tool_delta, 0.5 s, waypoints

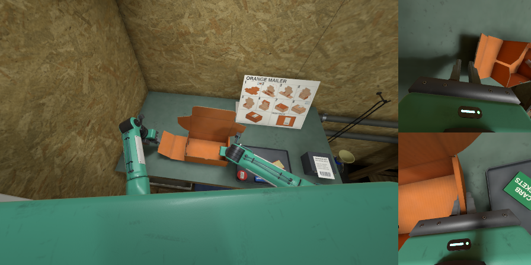R 160 818 389, 0 88 48, 99 8 -13, 9. L -235 780 431, 39 91 13, 92 -37 -12, 18. Base. Head -3 58. Camera 851, 0 84 53, 100 0 0

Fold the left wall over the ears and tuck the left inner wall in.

R495493508491499495491 L504569474490510499568 E500500
